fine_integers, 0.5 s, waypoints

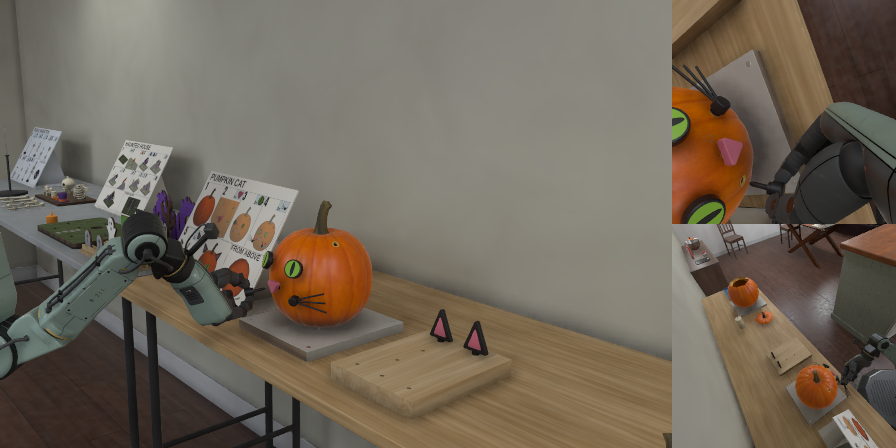R 562 106 842, 49 85 -17, 21 -30 -93, 4, tips 19 39 148, 21 71 150, 8 53 76, -13 51 68. Base. Camera 661 -1173 1244, 6 98 -20, 100 -6 1
56179,10634,84177,-17707,1679,-6255,393,1927,3940,14839,2118,7148,15037,844,5337,7605,-1340,5078,6766,0,0,0

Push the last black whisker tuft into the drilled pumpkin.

56948,10704,84203,-17463,1689,-6276,0,2067,5099,14490,2315,5885,14580,842,5336,7590,-1338,5081,6758,-23,0,0
